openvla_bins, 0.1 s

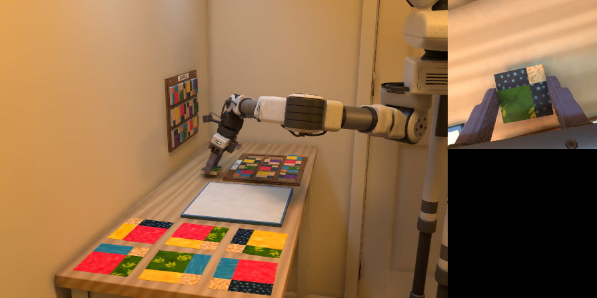R -40 55 1501, -39 84 37, 32 -25 91, 55. Base. Camera 1283, -1 -96 -26

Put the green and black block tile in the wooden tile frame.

138 119 133 128 127 128 104 128 128 128
